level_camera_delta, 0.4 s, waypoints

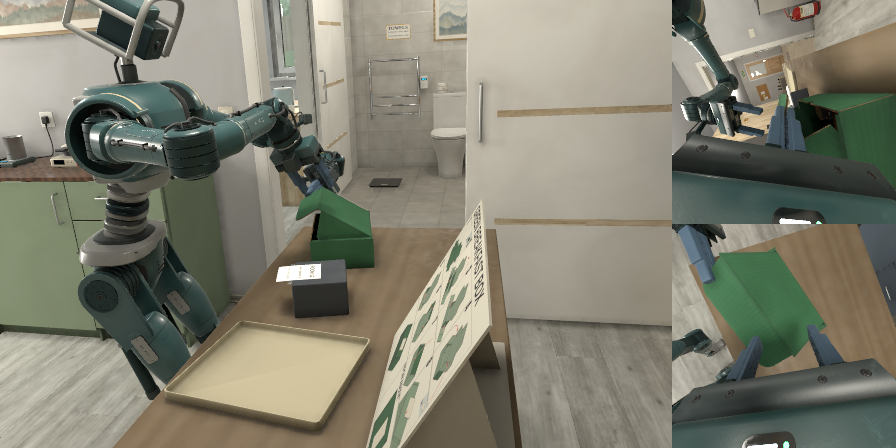R -68 321 1281, 40 86 30, 87 -26 -41, 64. L -94 387 1439, -32 17 -93, 48 88 0, 2. Base. Camera 522, -2 31 95, 100 6 0

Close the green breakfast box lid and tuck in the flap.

R491524609484458500500 L511514500499500443498 B500500500
